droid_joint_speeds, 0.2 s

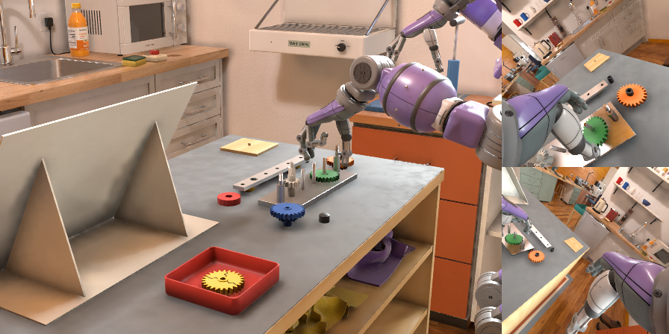R joints 156 17 -80 126 -87 99 -71, 353 38 215, 0 0 -100, 100 0 0, 96, tips 15 -12 123, 21 106 124, 4 106 125, -13 107 122. L joints 60 75 -15 113 76 -71 11, 499 345 62, 0 0 -100, -96 30 0, 73, tips 15 -3 124, 24 -91 125, 6 -91 125, -10 -41 64. Torso joints 353. Base. Camera 208 1703 489, 31 -90 -31, -95 -32 -1

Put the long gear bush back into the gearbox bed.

[0.00, 0.00, 0.00, 0.00, 0.00, 0.00, 0.00, 0.00, 0.000, 0.000, 0.000, 0.000, 0.000, 0.000, 0.000, 0.000, 0.000, 0.000, 0.000, 0.000, 0.11, -0.02, 0.01, -0.01, 0.03, -0.11, -0.01, 0.25, 0.000, 0.000, 0.000, 0.000, 0.006, 0.000, 0.000, 0.000, 0.000, 0.000, 0.000, 0.000, 0.000, 0.000, 0.000, 0.00]
